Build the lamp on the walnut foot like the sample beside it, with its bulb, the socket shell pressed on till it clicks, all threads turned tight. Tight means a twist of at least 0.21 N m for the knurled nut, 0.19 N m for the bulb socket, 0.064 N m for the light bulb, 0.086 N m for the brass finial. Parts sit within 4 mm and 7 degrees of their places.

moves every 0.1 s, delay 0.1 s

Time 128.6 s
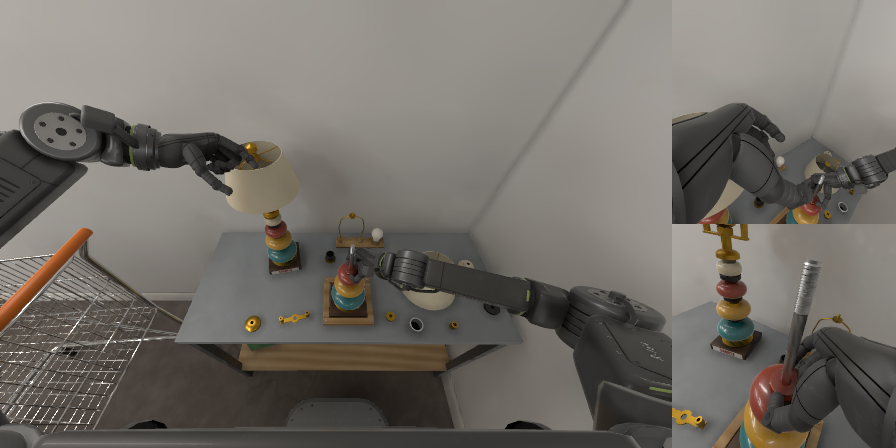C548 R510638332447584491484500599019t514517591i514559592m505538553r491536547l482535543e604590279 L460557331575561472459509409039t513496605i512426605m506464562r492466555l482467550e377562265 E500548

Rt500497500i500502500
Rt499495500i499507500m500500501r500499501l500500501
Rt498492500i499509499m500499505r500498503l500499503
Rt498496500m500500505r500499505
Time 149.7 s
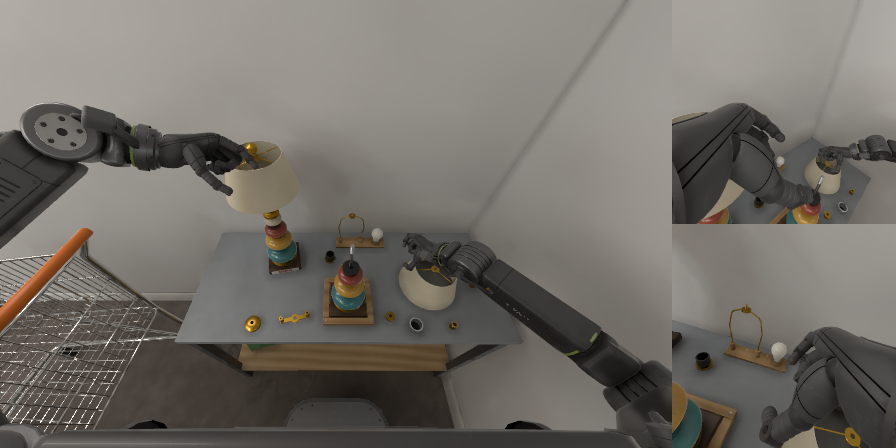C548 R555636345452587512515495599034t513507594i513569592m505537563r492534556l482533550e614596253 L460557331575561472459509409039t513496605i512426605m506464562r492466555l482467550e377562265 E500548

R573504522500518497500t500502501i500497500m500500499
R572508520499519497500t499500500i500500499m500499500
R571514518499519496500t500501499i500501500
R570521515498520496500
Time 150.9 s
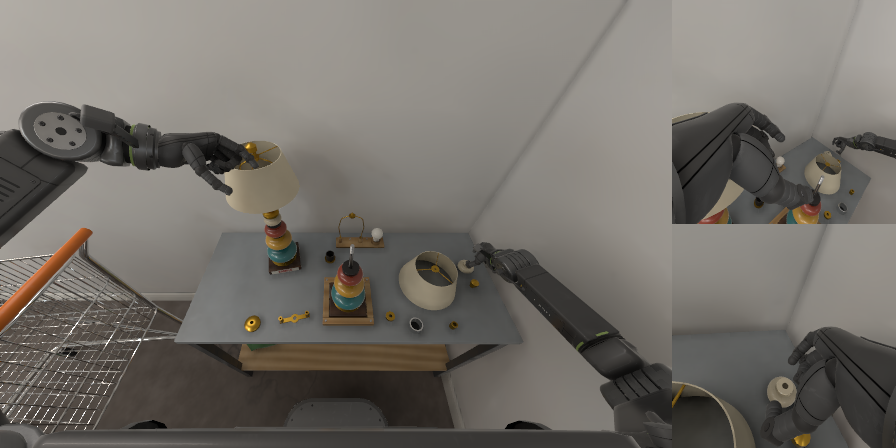C548 R618663356474592528571499570030t513510591i513569592m505536563r492534556l482533550e611599255 L460557331574561473459508409039t513496605i512426605m506464562r492466555l482467550e377562265 E500548

R520520498
R509510499499504499500
hold
hold
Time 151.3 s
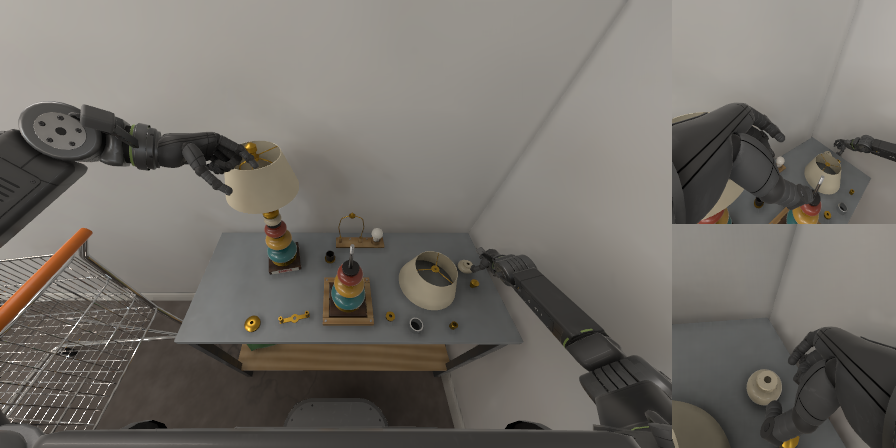C548 R622667356476593528575500567030t513510591i513569592m505536563r492534556l482533550e608601257 L460557331574561472459509409039t513496605i512426605m506464562r492466555l482467550e377561265 E500548

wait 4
R499498500
hold
hold
R499499499
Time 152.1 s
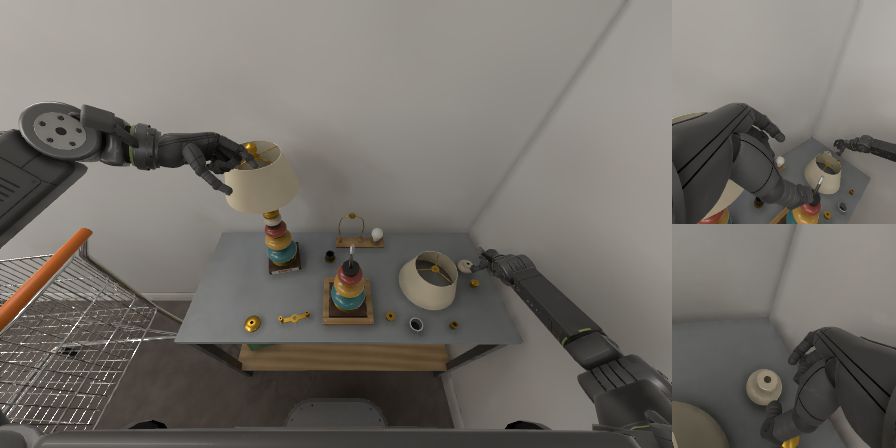C548 R621667356476593528575500566030t513510591i513569592m505536563r492534556l482533550e608601257 L460557331574561472459508409039t513496605i512426605m506464562r492466555l482467550e377562265 E500548

hold
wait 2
R503512509500501500500
R506524519
R507533524
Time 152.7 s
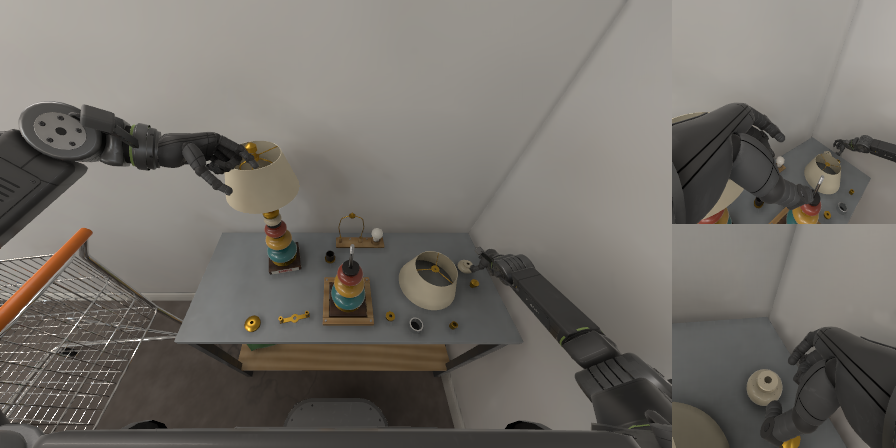C548 R622670358476593528575500566030t513510591i513569592m505536563r492534556l482533550e606602261 L460557331574561473459509409039t513496605i512426605m506464562r492466555l482467550e377562266 E500548

R506536521
R504534514
R502529507
R501519502
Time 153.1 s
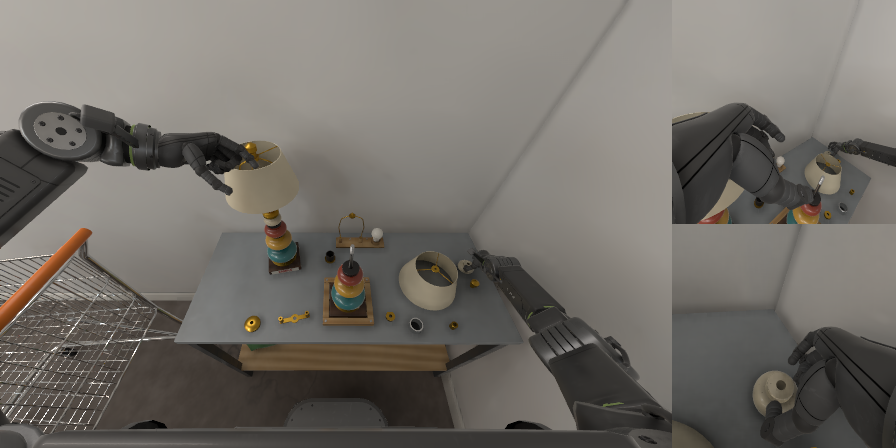C548 R624681364475593528575500566030t513510591i513569592m505536563r492534556l482533550e596603274 L460557331574561472459508409039t513496605i512426605m506464562r492466555l482467550e377561265 E500548

hold
hold
Rt500502500i500497500
Rt501505500i501495500
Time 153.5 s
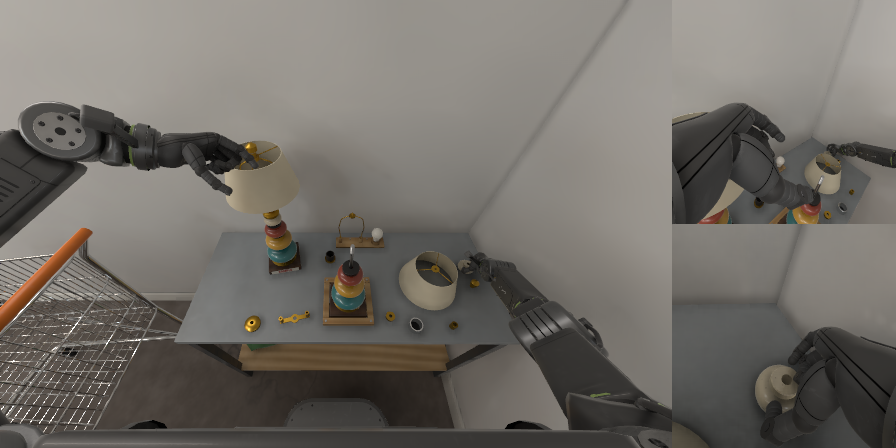C548 R624684364476593528575500566028t513511591i513567592m505536562r492534556l482533550e592603279 L460557331575561473459509409039t513496605i512426605m506464562r492466555l482467550e377561265 E500548

Ri501495500
Rt500500499i501495500
Rt499499500i500495500
Ri500495500
Ri500495500
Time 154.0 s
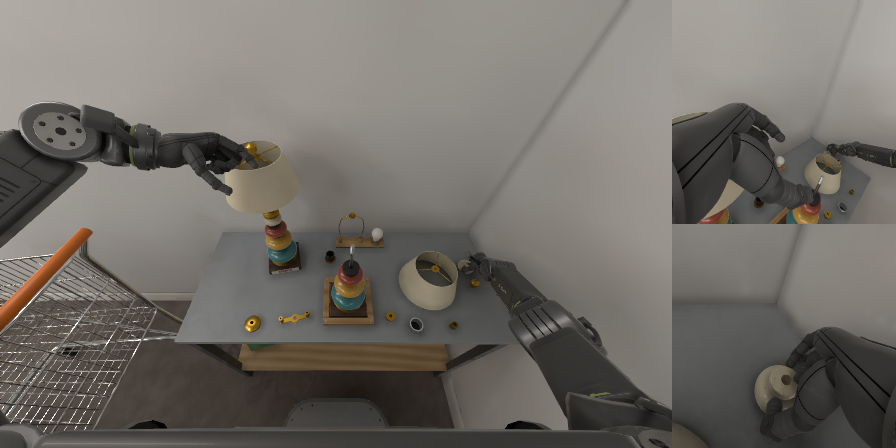C548 R624683364476593528575500566025t513512591i514562592m505536563r492534556l482533550e592602279 L460557331575561472459509409039t513496605i512426605m506464562r492466555l482467550e377561265 E500548

Ri501495500
Ri501495500
Ri501495500
Ri500495500
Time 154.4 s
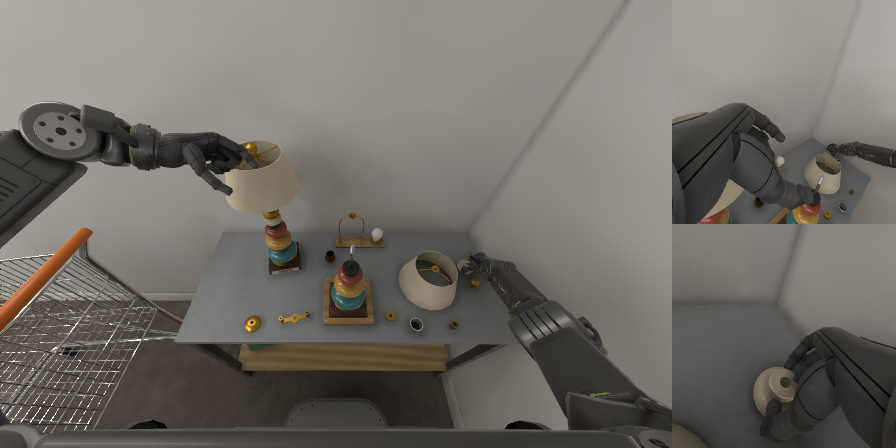C548 R624683365476593528575500566023t513511591i515558592m505536563r492534556l482533550e593602279 L460557331575561472459509409039t513496605i512426605m506464562r492466555l482467550e377562266 E500548

Ri500494500
Ri500495500
Rt500506499i501496498m500501499r500500499
Rt500511498i501492496m500500498r500500497l500500498
Rt500515497i502488494m500500497
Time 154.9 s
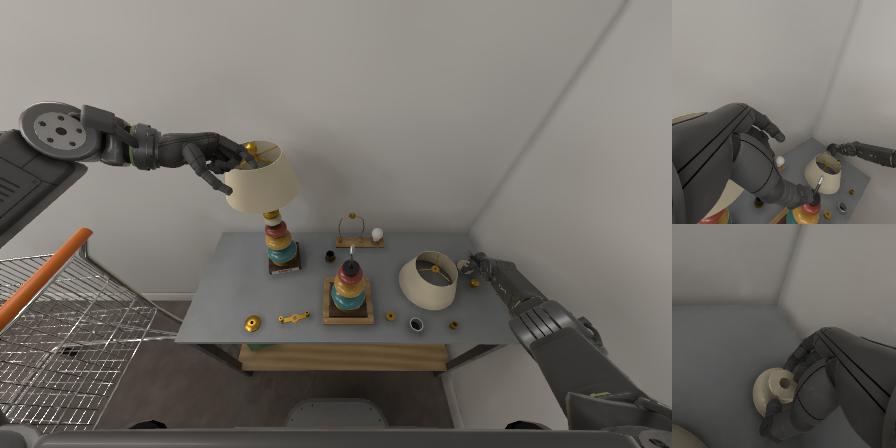C548 R624683364476593528575500566019t514514590i515555591m505537562r492534555l482533550e592602279 L460557331575561472459509409039t513496605i512426605m506464562r492466555l482467550e377562266 E500548

R499499498t500511498i502488494m500500497l501500498
R500491499t500512497i503486493m500500497r500500498l501500498
R500483499m500500497r500500498
R500477499t500509496i502487494r500500498l500500498
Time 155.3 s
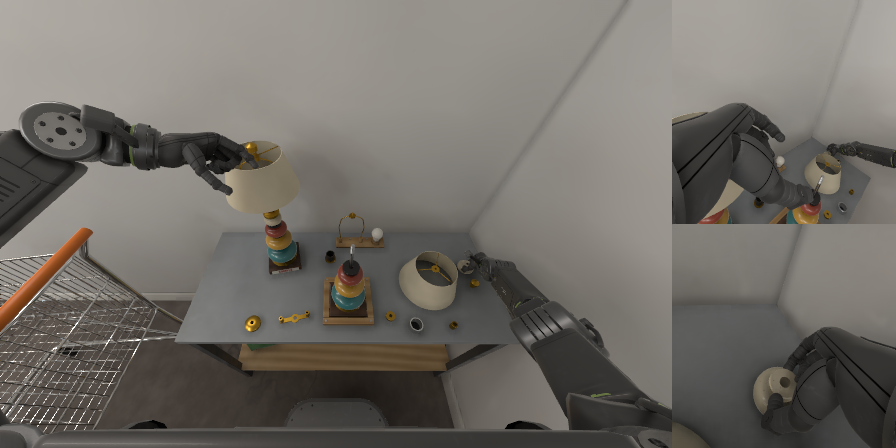C548 R624682364476593528575500566017t514517591i515556592m505536558r492534552l483533547e595603276 L460557331575561472459509409039t513496605i512426605m506464562r492466555l482467550e377562265 E500548

R500476498t500508497i501488495m500500497r500500498l500500498
R500482497t500509497i502487494r500500498
R499489498t500510496i503485492m500500498r500500498l500501498
Rt500511495i503484491m500501498r500501498
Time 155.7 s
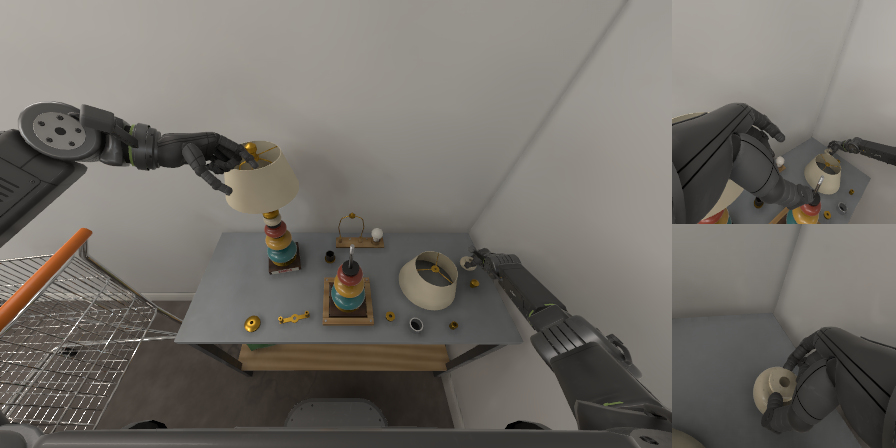C548 R624676364476593528575500566016t514518592i515556593m505536555r492534550l482533545e600602271 L460557331574561472459509409039t513496605i512426605m506464562r492466555l482467550e377561265 E500548

hold
Ri501485492l500501499
hold
Rt501510496r499501499
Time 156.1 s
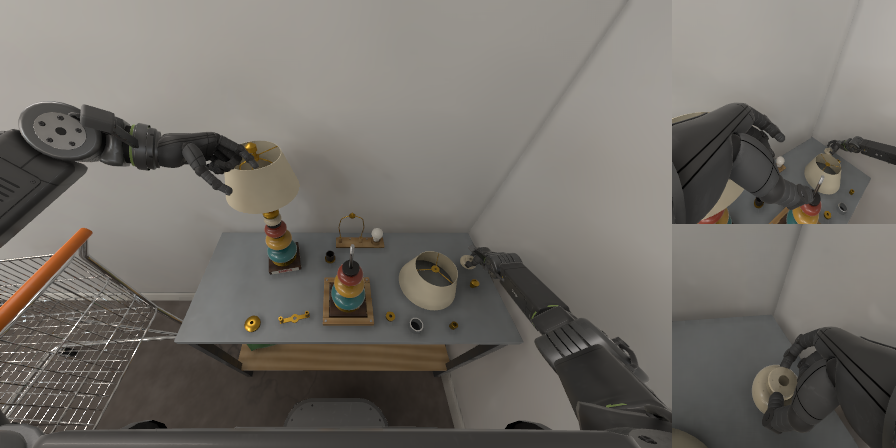C548 R624676364476593528575500566016t514518591i516557593m505537553r492535548l482534543e600602271 L460557331574561472459508409039t513496605i512426605m506464562r492466555l482467550e377561265 E500548

hold
R500497499 L500497499
R500492499e497494502 L500492499e501494502
R500483499e497486502 L500483499e501485502
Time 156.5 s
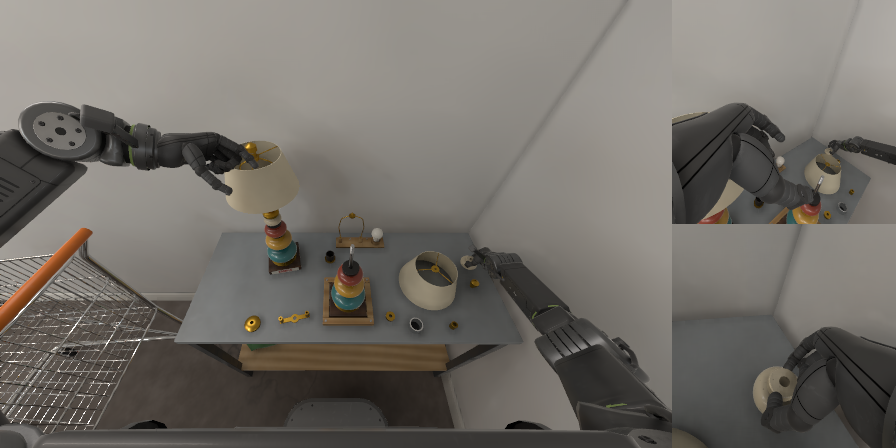C548 R624675364476593528575500566017t515518592i514557593m505537553r491535547l482535543e600602271 L460556331575561472459508409039t513496605i512426605m506464562r492466555l482467550e377561266 E500548

R500473499e498477500 L500474498e501477502
R500466498e502472498 L500467498e501472503
R500466498e502471499 L500467498e501472503
R499467498e501471499 L500467498e501472503
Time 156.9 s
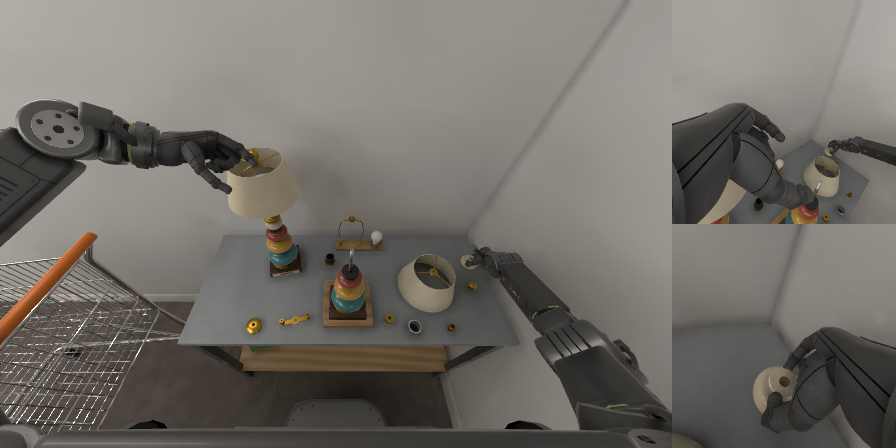C548 R624674364476593528575500566017t515518592i514557593m505537553r491535547l482535543e600602270 L460555331574561472459508409039t513496605i512426605m506464562r492466555l482467550e377561266 E500548

R499469499t499508496i503486493r500501499e499471501 L500469499e501472502
R499470499t499504497i502490495m500501499e499471502 L500470499e501471501
R499470499t498502498i501491496e498471502 L499471499e500471501
R499471499e498471503 L499472499e500471500
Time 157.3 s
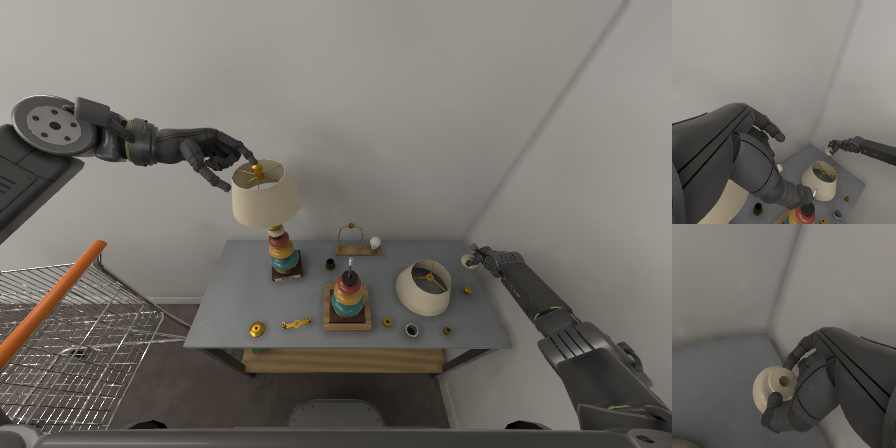C548 R624674364476593528575500566017t515518591i515557593m505538553r491536547l482535543e600601269 L460555331574561472459508409039t513496605i512426605m506464562r492466555l482467550e377560266 E500548

R500475499i501490496e495472505 L500476498e500473499
R500482499t499503498e495478506 L500483498e500479499
hold
hold
